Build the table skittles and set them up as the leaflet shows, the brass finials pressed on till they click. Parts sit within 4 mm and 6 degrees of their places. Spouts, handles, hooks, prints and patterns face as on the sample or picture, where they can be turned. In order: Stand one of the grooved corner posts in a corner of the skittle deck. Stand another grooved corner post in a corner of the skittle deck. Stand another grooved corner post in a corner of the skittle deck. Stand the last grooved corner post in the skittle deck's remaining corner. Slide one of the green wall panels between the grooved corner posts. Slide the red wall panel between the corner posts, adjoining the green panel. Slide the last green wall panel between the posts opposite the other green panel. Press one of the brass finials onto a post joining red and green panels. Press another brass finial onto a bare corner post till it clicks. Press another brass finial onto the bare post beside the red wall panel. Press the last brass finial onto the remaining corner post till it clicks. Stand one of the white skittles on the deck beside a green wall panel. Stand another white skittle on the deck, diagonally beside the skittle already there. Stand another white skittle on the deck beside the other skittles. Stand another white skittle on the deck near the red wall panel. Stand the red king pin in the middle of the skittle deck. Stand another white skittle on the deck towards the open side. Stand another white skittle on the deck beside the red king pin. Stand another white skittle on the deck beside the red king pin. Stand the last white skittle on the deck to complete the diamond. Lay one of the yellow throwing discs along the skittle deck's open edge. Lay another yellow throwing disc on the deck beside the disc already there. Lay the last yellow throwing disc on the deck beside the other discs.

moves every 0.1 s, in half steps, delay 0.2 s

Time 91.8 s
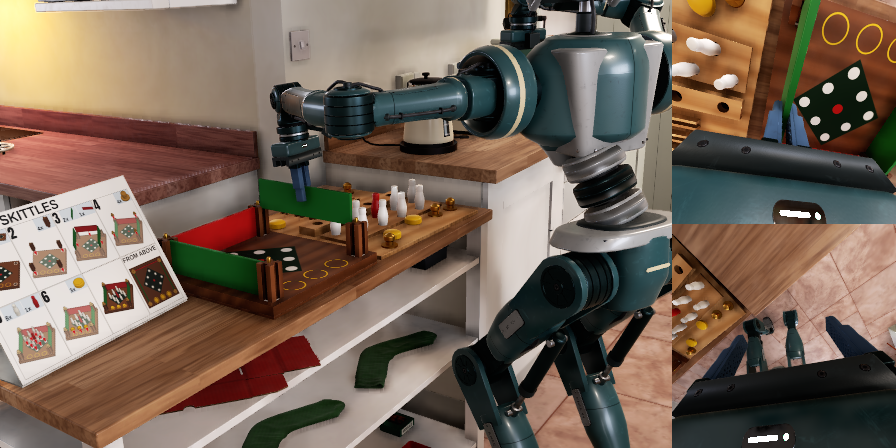C517 R612559745500600501588500548110e685518749 L476608649511599492442500419007e501549585

L499548502
L501540503
L502530501
L500520500
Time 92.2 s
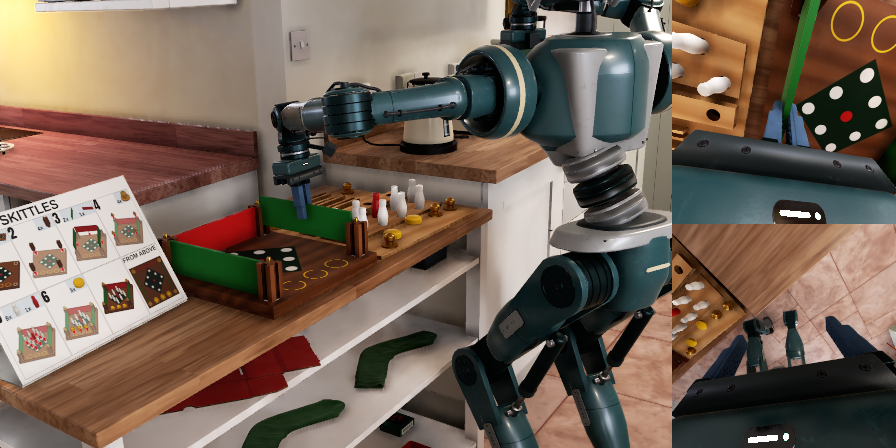C517 R612559745500600501588500548110e685518749 L476618649511599491442499419007e501549587

hold
hold
L500500500
hold
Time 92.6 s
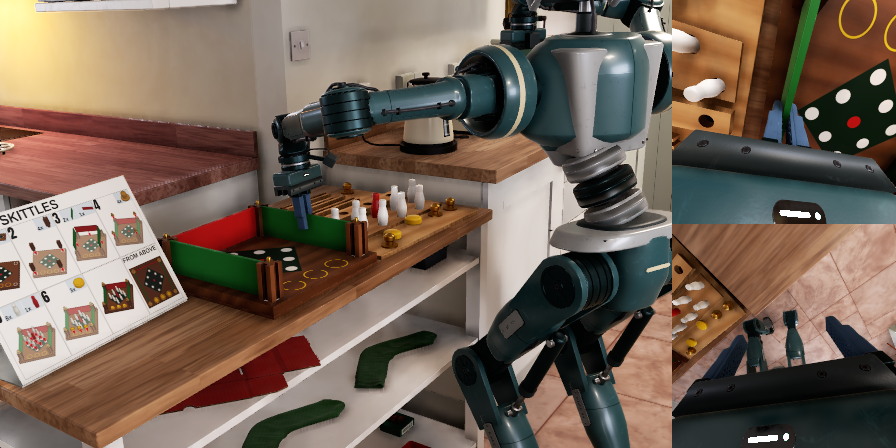C517 R612559745500600501588500547110e685518749 L476622649511599491442499419007e500549587

hold
L500502500500500500535
hold
L500500500
hold
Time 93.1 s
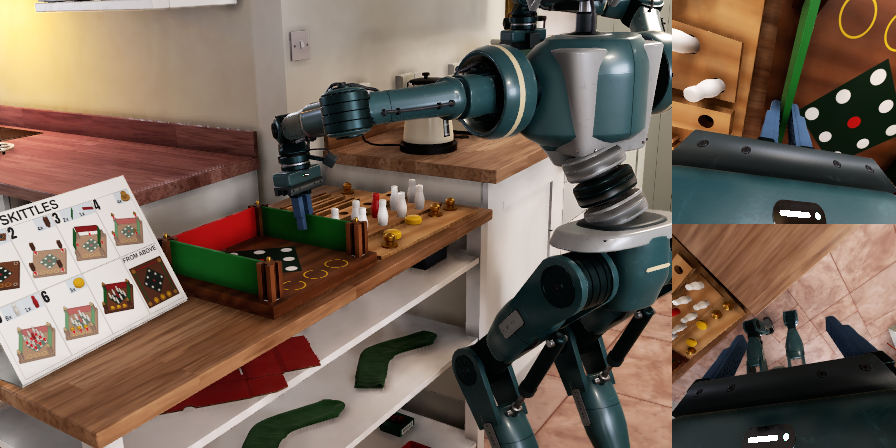C517 R612559745500600501588500547110e685518749 L476622649512599491442499419017e500549588

hold
hold
L500494500
L500484500
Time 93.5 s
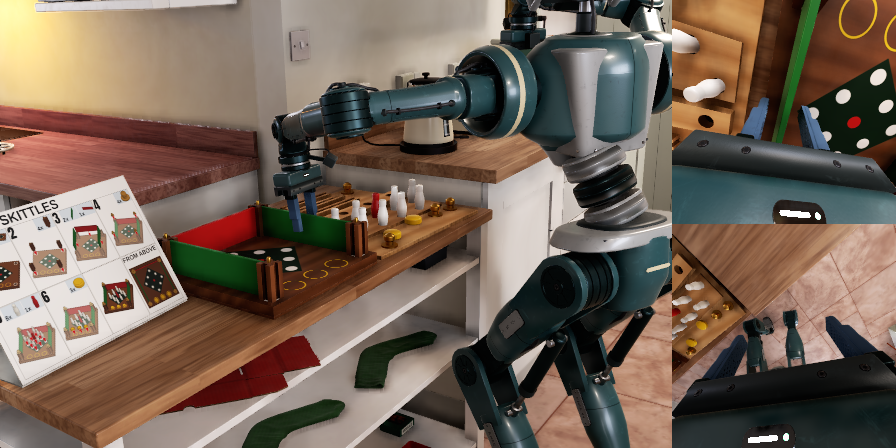C517 R612559745500600501588500547110e685518749 L476622649511599491442499419042e500549587

L500468500
L500450500
L505450503501500503500
L513466510502502504500
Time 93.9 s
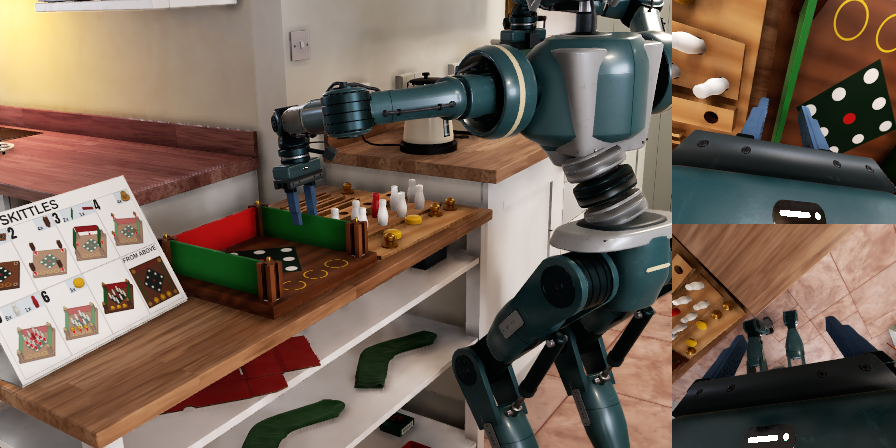C517 R612559745500600501588500547110e685518749 L476616649511599491442500419042e501549587

L532482524504502505500
L558490544507500509500
L575494558507500511500
L582498565509502512500
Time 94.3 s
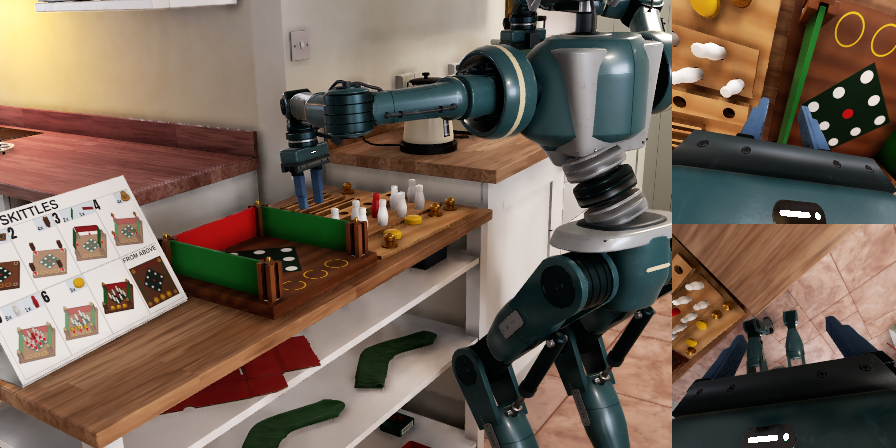C517 R612559744500600501588500548110e685518749 L483609654506600495441499419042e501548586

L586500567511502513500
L586500567511502513500
L587500566510502511500e474498564
Re503494499 L587500566510502511500e473492577
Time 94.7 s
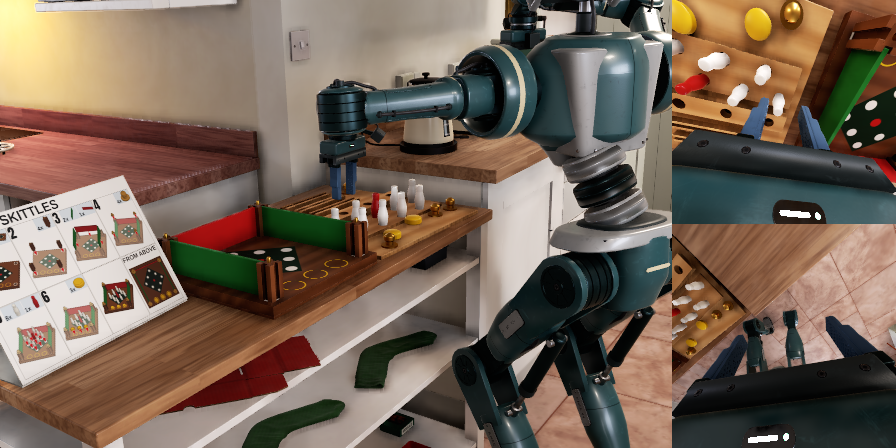C517 R612559745500600501588500548110e685518749 L499609667497600501440499420042e499548591

L586500567511502513500e475494592
L586498567511502513500e479496609
L587500566510502511500e487494620
L586500567512500512500e497494631
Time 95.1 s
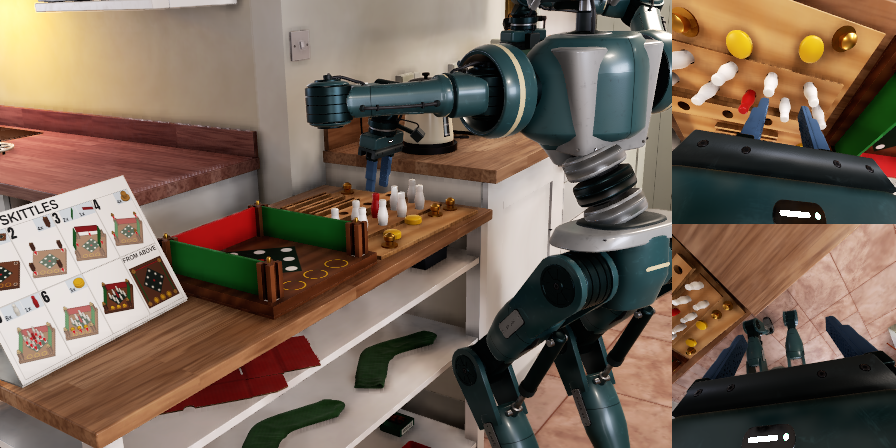C517 R612559745500600501588500547110e686518749 L521609684486599509439499421042e491547615

L586500567512500512500
L586498567510502511500
L581510563510502511500
L572532555510502511500
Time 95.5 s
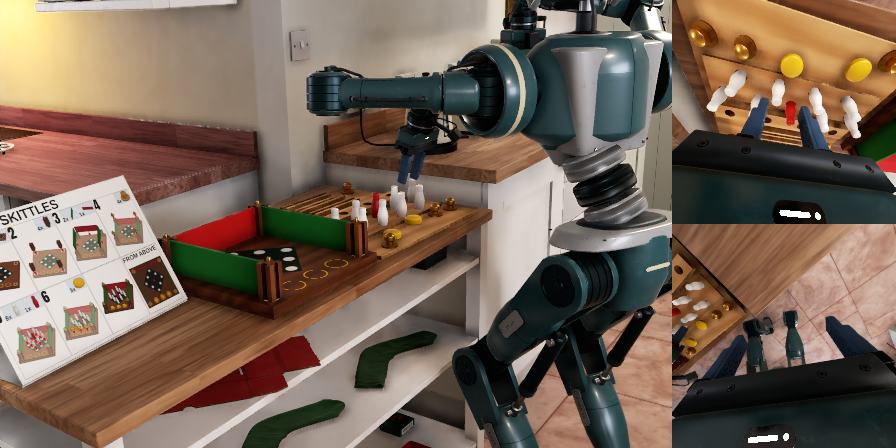C517 R612559745500600501588500548110e686517749 L537609697478596516438499421042e491547637

L551544540508502510500
L524540519
L506528506
hold
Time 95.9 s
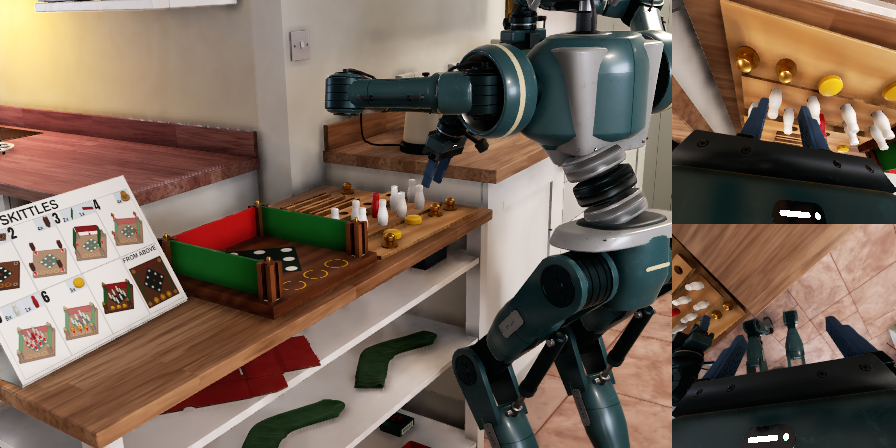C517 R612559745500600501588500548110e686517749 L551617708471593522437498422042e501552663

hold
hold
L500500500
hold
hold
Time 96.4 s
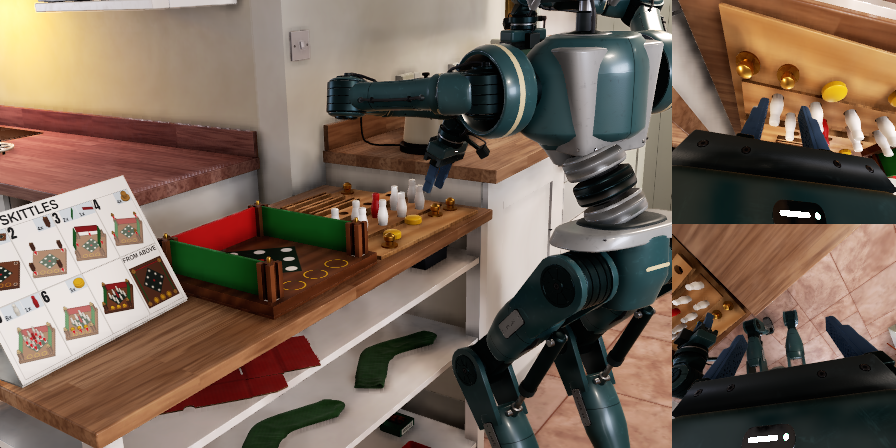C517 R612559745500600501588500548110e686517749 L551618708471593522437499422042e501553663

L501522498502500501500
L501544498
L501552498
L500550500
L500538500
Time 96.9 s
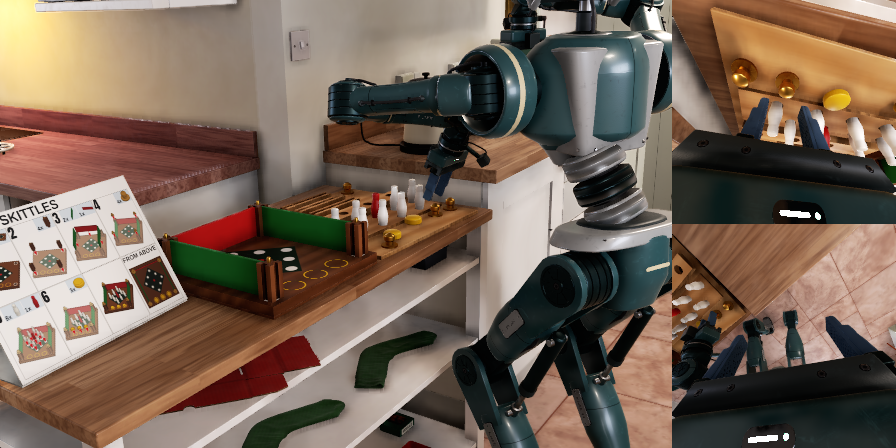C517 R612559745500600501588500547110e686517749 L551625708471593523437499422042e501556664

L500524500
L500512500
hold
hold
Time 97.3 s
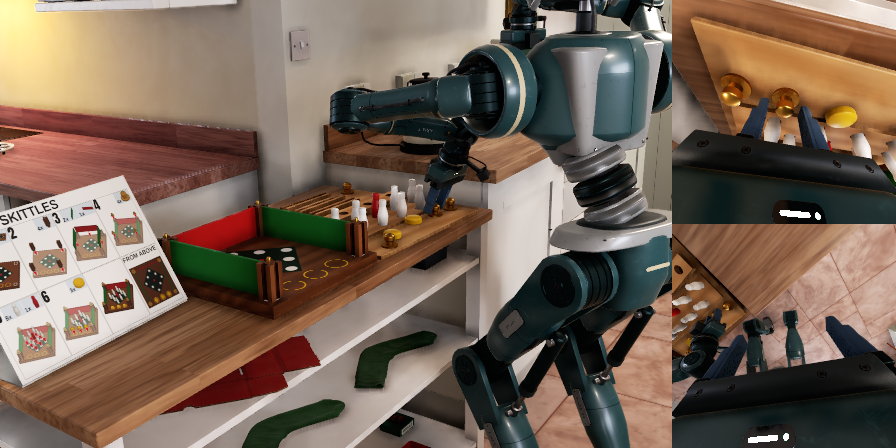C517 R612559745500600501588500547110e686517749 L551632708470593523437499422042e502561664

L500500500500500500469
hold
hold
hold
hold
